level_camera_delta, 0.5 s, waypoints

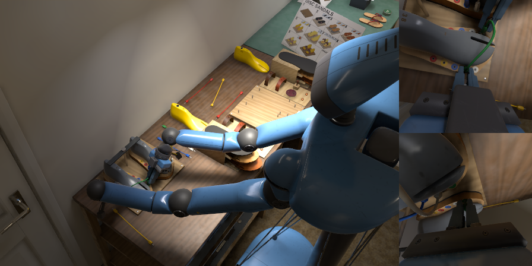R -205 1401 983, -41 83 -38, 65 -3 -76, 11. L -304 1402 898, 29 86 42, 82 1 -57, 11. Base. Camera 2285, 0 75 67, 100 0 0

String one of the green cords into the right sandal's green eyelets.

R499523498504501493489 L501523500497500499489 B500500500
